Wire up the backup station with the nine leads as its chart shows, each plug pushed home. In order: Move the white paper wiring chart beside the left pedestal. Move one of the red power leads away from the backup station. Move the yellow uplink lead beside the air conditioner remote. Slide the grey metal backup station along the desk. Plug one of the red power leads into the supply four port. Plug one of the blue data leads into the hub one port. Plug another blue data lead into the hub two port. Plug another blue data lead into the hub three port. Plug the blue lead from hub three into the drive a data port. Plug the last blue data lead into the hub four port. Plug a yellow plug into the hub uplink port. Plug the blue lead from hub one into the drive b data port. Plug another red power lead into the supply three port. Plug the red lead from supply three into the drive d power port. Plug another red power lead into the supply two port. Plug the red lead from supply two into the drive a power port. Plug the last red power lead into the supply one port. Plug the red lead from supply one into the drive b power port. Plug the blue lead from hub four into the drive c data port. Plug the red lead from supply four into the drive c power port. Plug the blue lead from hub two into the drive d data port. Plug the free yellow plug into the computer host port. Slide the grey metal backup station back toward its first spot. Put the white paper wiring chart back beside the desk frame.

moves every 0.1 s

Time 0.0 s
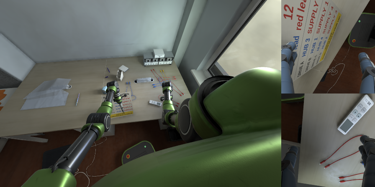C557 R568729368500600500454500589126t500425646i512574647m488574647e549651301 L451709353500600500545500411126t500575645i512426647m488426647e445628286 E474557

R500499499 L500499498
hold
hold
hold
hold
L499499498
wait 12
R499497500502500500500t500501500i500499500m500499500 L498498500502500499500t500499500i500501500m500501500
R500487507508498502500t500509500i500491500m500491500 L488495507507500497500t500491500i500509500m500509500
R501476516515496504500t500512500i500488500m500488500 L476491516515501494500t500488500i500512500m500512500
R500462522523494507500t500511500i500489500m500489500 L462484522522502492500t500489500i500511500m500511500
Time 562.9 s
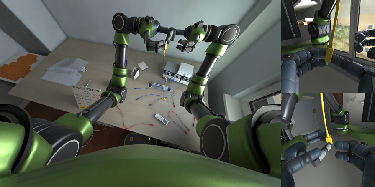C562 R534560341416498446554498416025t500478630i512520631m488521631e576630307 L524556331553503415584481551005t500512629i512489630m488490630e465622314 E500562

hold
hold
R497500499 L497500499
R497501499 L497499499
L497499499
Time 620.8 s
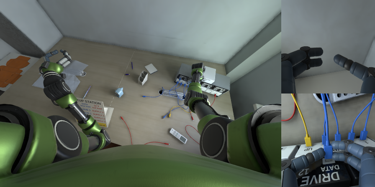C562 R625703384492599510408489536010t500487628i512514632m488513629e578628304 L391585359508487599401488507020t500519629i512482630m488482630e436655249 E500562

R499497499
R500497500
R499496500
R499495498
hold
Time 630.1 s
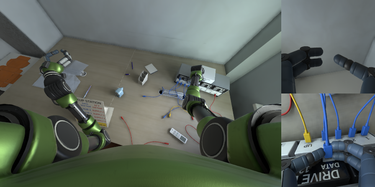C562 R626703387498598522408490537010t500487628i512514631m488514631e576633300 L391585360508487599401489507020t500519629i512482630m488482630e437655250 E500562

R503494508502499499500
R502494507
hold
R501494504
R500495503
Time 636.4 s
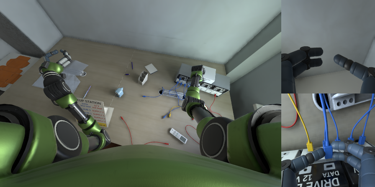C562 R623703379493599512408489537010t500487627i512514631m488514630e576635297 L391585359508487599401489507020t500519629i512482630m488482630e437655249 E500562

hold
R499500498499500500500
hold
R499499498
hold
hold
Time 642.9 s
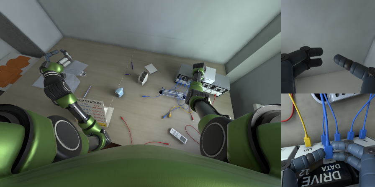C562 R626703385489599511409486538010t500487627i512514631m488514630e580627305 L391585359508487599401488507020t500519629i512482630m488482630e437655249 E500562

hold
hold
R499492502
R499492501
hold
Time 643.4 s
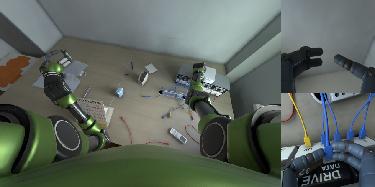C562 R626703385489599511409486538010t500487627i512514631m488514630e580627305 L391585359508487599401488507020t500519629i512482630m488482630e437655249 E500562

R500494502
hold
hold
R500494502
hold
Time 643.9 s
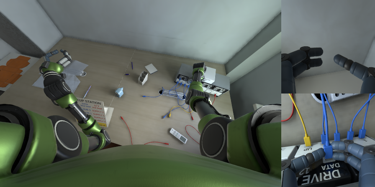C562 R626703385489599511409486538010t500487627i512514631m488514630e580627305 L391585359508487599401488507020t500519629i512482630m488482630e437655249 E500562

R501494503
R501493504
R502493505502500499500
R502492506504500499500
R503491507506500498500
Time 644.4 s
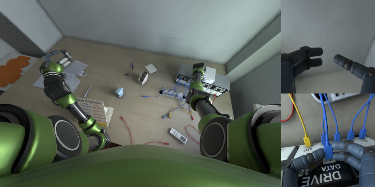C562 R626703385489599511409485538010t500487627i512514631m488514630e580626306 L391585359508487599401489507020t500519629i512482630m488482630e437655250 E500562

R503490509507501497500
R504489510508501496500
R504489510508501496500
R504489510507500496500
R504490510506500496500
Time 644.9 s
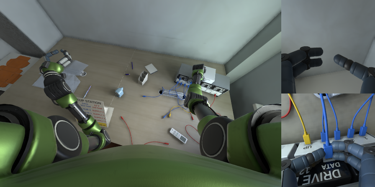C562 R626703386492598519408486538010t500487627i512514631m488514631e578631302 L391585360508487599401489507020t500519629i512482630m488482630e437655250 E500562

R504491510506499496500
R503491509506498496500
R503491509504498497500
R503491509502497498500
R502492509501497498500
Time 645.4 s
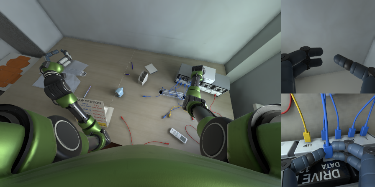C562 R626703387495597523407488534010t500487627i512514631m488514631e577634299 L391585360508487599401489507020t500519629i512482630m488482630e437655250 E500562

R502493509501497498500
R502493508501498499500
R501493506
R500494504
R499494503
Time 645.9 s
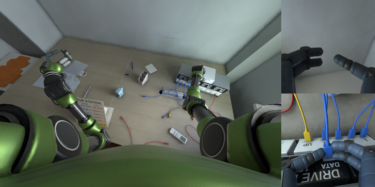C562 R626703386495598521406488531010t500487627i512514631m488514631e577634299 L391585360508487599401488507020t500519629i512482630m488482630e437655250 E500562

R499494502
R499494502
R499495501
hold
hold
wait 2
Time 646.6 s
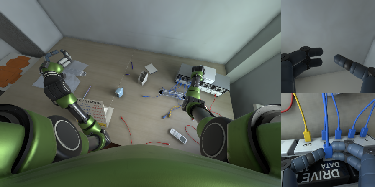C562 R626703386495597522406488531010t500487628i512514631m488514631e576635297 L391585359508487599401488507020t500519629i512482630m488482630e436655249 E500562

R499496502
R500496502
R500496503
R501496504
R501496504501500500500
R501496505
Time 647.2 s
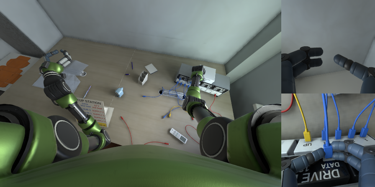C562 R627703386495597522406488531010t500487627i512514631m488514631e577634298 L391585359508487599401489507020t500519629i512482630m488482630e437655250 E500562

R502496506
R502496507
R502495507
R502495508502500500500
hold
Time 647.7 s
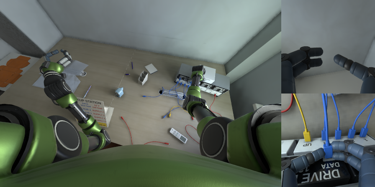C562 R627703387494597522406488531010t500487627i512514631m488514631e577633300 L391585360508486599401489507020t500519629i512482630m488482630e437655250 E500562

R499501499500500500500 L499501500
hold
hold
hold
hold
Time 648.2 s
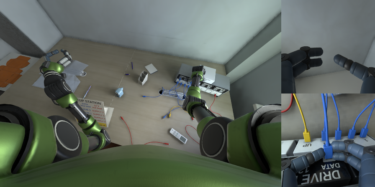C562 R626703386494597521406487531010t500487627i512514631m488514630e577634298 L391585360508487599401489507020t500519629i512482630m488482630e437655249 E500562

hold
R500499502
R501499503
R501499505
R502499506
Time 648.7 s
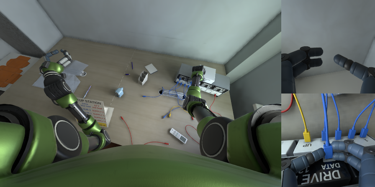C562 R627703386494598521406487531010t500487627i512514631m488514630e577633299 L391585360508487599401489507020t500519629i512482630m488482630e437655250 E500562

R503499508
R503499508
R503498508
L499502501
hold
hold
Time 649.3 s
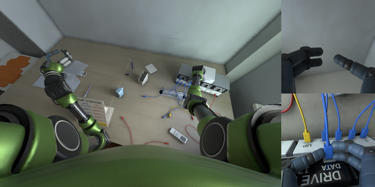C562 R627704387493598520406487530010t500487627i512514631m488514629e579632301 L392585360508486599401489507020t500519629i512482630m488482630e438655251 E500562

R503497509
R503497510
R504497511
hold
R504496512
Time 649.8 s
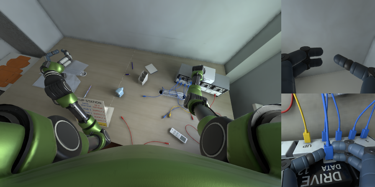C562 R628704388493598520406487530010t500488626i512514630m488515628e579631303 L392585360508486599401489507020t500519629i512482630m488482630e438655251 E500562

R504496513
hold
hold
hold
R503495509
R501495505
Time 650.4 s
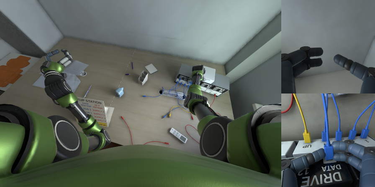C562 R628704388493598519406487530010t500488626i512515630m488515628e579631303 L392585361508486599401489507020t500519629i512482630m488482630e438655251 E500562

R499496500
R497497497
R497498496
hold
hold
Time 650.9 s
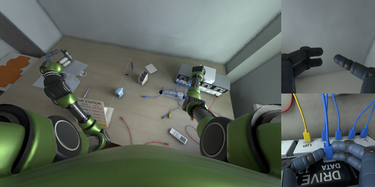C562 R626703385494597522406487531010t500487627i512514630m488514630e576635297 L391585359508487599401488507020t500519629i512482630m488482630e436655249 E500562

hold
hold
R495499492499501501500
R492498486497502502500
R490497481493503504500
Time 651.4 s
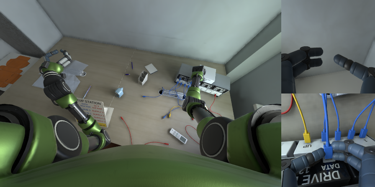C562 R625703383493598520406487532010t500487627i512514630m488514630e576635296 L391585359508487599401488507020t500519629i512482630m488482630e436655249 E500562

R490494482492504505500
R493495488493504504500
R496498493
Rt500513492i500488494m500488494
hold
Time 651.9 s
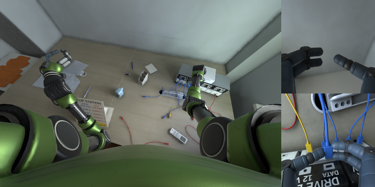C562 R623702379489599512408485537010t500487627i512514631m488514630e576634297 L391585359508487599401488507020t500519629i512482630m488482630e437655249 E500562

hold
hold
R501500502
R503501506500499499500
R504501508
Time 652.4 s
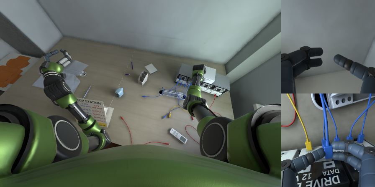C562 R624703381489599512408486537010t500487627i512514631m488514630e577633299 L391585359508487599401488507020t500519629i512482630m488482630e437655249 E500562

R503500506
R501499504
R500498502
R500498501
R500498500
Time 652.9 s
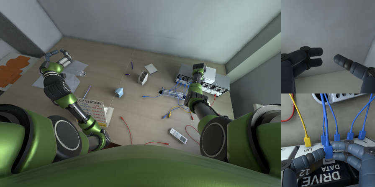C562 R625703384489599512408486537010t500487627i512514631m488514630e579629303 L391585359508487599401488507020t500519629i512482630m488482630e437655249 E500562

R500498500
R500498500
R500498500502501499500
R500497500
R500497501502500499500
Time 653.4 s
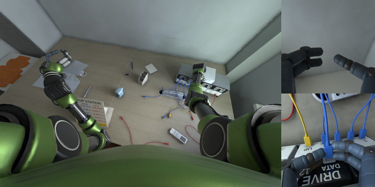C562 R626703385490599513408486537010t500487627i512514631m488514630e579629303 L391585359508487599401489507020t500519629i512482630m488482630e437655249 E500562

R501497502502500499500
hold
hold
hold
R498497496
R495496491
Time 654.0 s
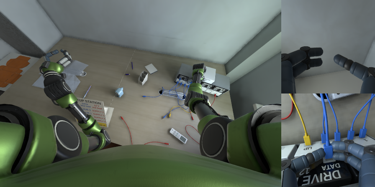C562 R626703385491598515408486537010t500487627i512514631m488514630e579629303 L391585359508487599401489507020t500519629i512482630m488482630e437655249 E500562

R492494483
R489491474
R490489466500499499500
R493489460
R502496454499499498500
